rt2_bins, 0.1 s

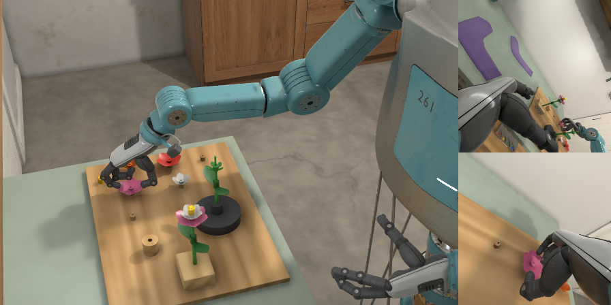R 554 -423 28, 2 5 -100, 92 -39 0, 26, tips 16 19 107, 16 76 108, 6 43 74. L 303 54 180, 31 -95 2, -88 -27 40, 96, tips 15 12 123, 21 -106 124, 4 -106 125. Camera 787 598 924, -33 -72 -62, -90 43 -1

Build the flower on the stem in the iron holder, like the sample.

0 128 128 130 128 128 128 192 128 128 128 128 128 128 128 128 128 128 128 128 128 128 128 0 128 128 128 128 128 128 128 128 128
